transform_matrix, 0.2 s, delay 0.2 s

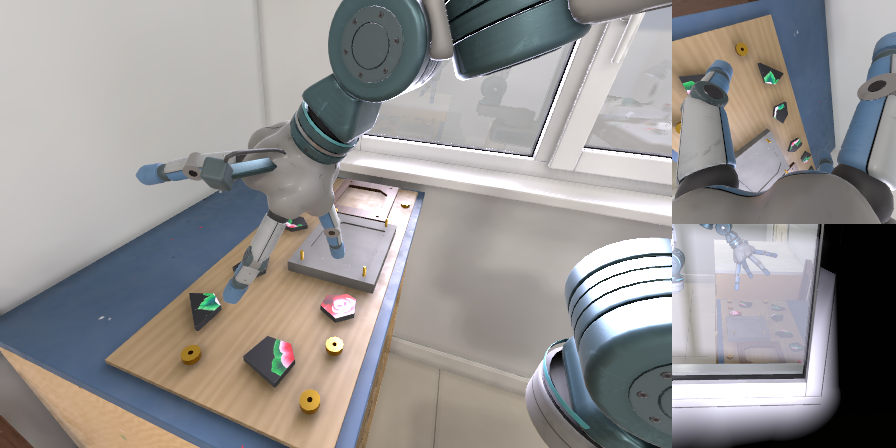R 602 -85 188, 58 -21 -79, 16 -92 36, 160, tips 0 -93 158, 124 0 138, 0 93 158, -124 0 138. Base. Camera 440 227 393, 14 -85 -51, -98 -19 4
matrix: 0.797 0.158 0.583 0.602 0.333 -0.920 -0.206 -0.085 0.504 0.359 -0.786 0.188; gripper: 0.160; thumb: 0.000 -0.093 0.158; index: 0.124 0.000 0.138; middle: 0.000 0.093 0.158; ring: -0.124 0.000 0.138
base: 0.000 0.000 0.000

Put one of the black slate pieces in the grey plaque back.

matrix: 0.788 0.213 0.577 0.607 0.359 -0.921 -0.151 -0.070 0.499 0.326 -0.803 0.169
